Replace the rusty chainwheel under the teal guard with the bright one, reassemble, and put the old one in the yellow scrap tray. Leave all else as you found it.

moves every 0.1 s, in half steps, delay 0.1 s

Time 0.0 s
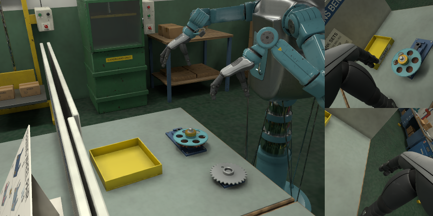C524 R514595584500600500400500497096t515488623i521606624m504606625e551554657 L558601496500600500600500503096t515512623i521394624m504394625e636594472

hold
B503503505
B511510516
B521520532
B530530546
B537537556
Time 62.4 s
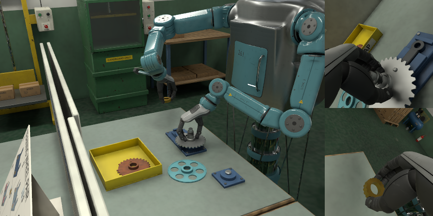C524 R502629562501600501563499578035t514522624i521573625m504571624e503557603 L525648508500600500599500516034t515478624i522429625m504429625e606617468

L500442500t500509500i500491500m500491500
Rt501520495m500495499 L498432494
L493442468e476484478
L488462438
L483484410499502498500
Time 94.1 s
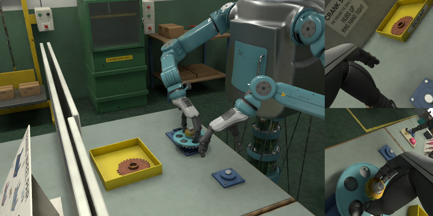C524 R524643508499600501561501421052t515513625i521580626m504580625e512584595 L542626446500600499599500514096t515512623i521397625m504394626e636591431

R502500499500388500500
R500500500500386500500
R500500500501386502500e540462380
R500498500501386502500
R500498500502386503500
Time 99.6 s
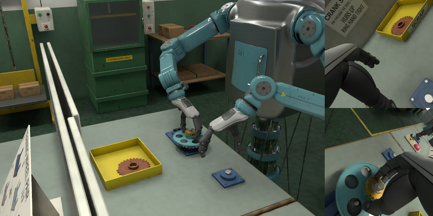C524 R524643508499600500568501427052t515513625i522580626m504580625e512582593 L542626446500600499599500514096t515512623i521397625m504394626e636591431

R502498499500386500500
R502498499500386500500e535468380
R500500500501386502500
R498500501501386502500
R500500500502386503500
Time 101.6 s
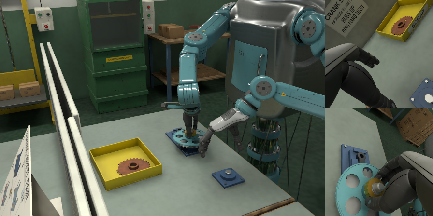C524 R524642508500600500533500594035t515522624i521572625m504572625e532568546 L542626446500600499599500514096t515512623i521397625m504394626e636591431

R500500500500588500500
R500500500500596500500
R500500500500600500500
R500500500497600499500
R500500500497600499500t503526493i499482496m501492498e435514597
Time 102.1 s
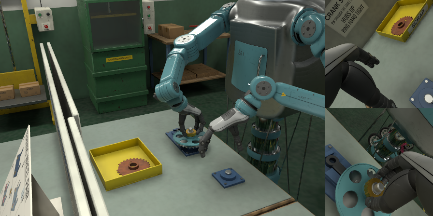C524 R524642508499600500592501539035t515522624i522572625m504572625e524572555 L542626446500600499599500514096t515512623i521397625m504394626e636591431

R500500500500600500500t503529491i499480494m501491497
R500500500502600499500t504532490i498478494m501490497
R500500500499600498500e464506601
R500500500497602499500m500490497
R499500498499596498500
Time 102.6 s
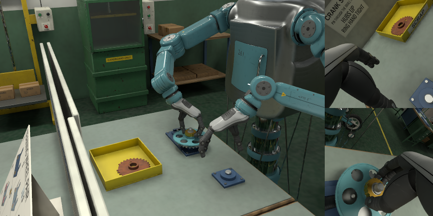C524 R524642508499600500587501451035t515522624i521572625m504571625e511575581 L542626446500600499599500514096t515512623i521397625m504394626e636591431

R499502498499586498500
R499502498500578500500e485476542
R500500500500572500500
R500500500499566498500
R500500500499560498500
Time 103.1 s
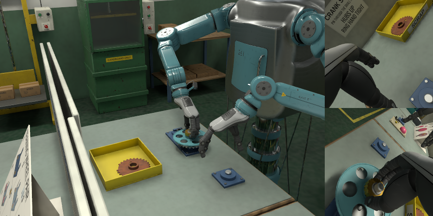C524 R524642508499600500531501405035t516522624i521572625m503571625e506571596 L542626446500600499599500514096t515512623i521397625m504394626e636591431

R500500500499552498500
R499500498500542500500
R499500498500534500500
R499500498498530501500
R499500498498528501500
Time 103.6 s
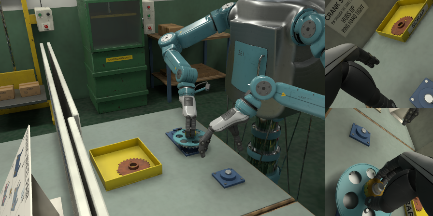C524 R524642508500600500491500400035t515522624i521572625m503571625e509578600 L542626446500600499599500514096t515512623i521397625m504394626e636591431

R499500498500528500500
R499500498500528500500
R499500498500528500500
R500500500500528500500
R497500499500528500500
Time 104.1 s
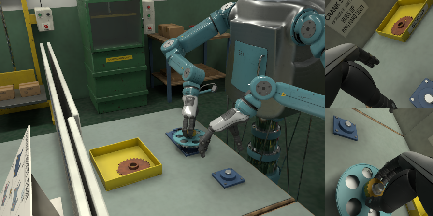C524 R525642508500600500466500406035t514522624i521572625m503571625e512584600 L542626446500600499599500514096t515512623i521397625m504394626e636591431

R497500499498528501500
R497500499498530501500
R497500499500528500500
R497500499500522500500
R498500501501516502500
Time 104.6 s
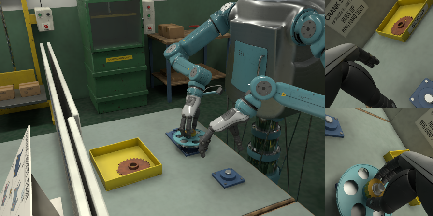C524 R525642507500600500444500417034t512522624i521571625m504571625e515589598 L542626446500600499599500514096t515512623i521397625m504394626e636591431

R498500501501512502500e502500492
R496500501500510500500t509532490
R496500501500510500500
R497500502500510500500t511532489
R497500502501510502500
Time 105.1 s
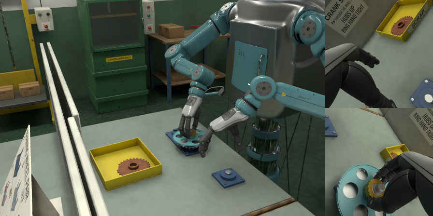C524 R525642507500600499436500423034t511522624i522571625m504572625e516590596 L542626446500600499599500514096t515512623i521397625m504394626e636591431

R498500501501512502500
R498500501500512500500
R498500501500510500500
R497500499500510500500
R497500499500512500500t511532489
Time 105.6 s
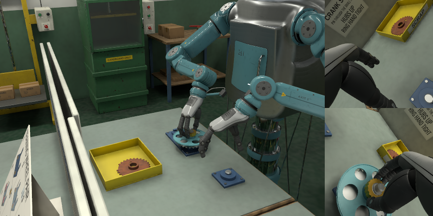C524 R525642507500600499430500429034t512522624i522571625m504572625e518592595 L542626446500600499599500514096t515512623i521397625m504394626e636591431

R500500500500498500500
hold
R500500500500498500500
R500500500
hold
Rt509526492i498483495m500492498
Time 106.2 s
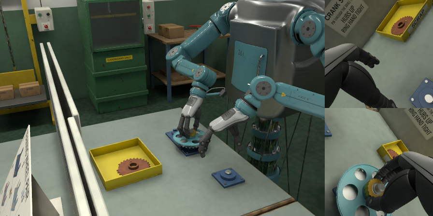C524 R525643507500600499430500428034t513522624i522571625m504572625e518592595 L542626446500600499599500514096t515512623i521397625m504394626e636591431

R500500500500498500500t504510498i499493498m500497499
R500500500500496500500t500499500i500501500m500501500
R500500500500494500500t500499500i500501500
R500496500500496500500
R500472500500498500500t501500500i500501500m500501500
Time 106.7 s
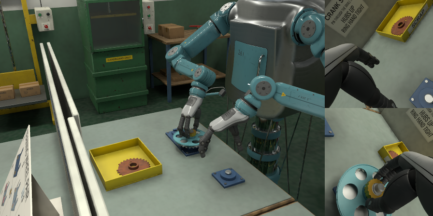C524 R525642507500600499433500426039t513519624i522573626m503573625e517592596 L542626446500600499599500514096t515512623i521397625m504394626e636591431

R500442500t500497500i500503500m500504500
R498430508500502500500t501490500i500509500m500510500e480468499
R492434517500504500500t501487500i500514500m501515500
R489448527500514500500t501484500i499517500m501517500
R487462535502526499500t501483500i499517500m501518500
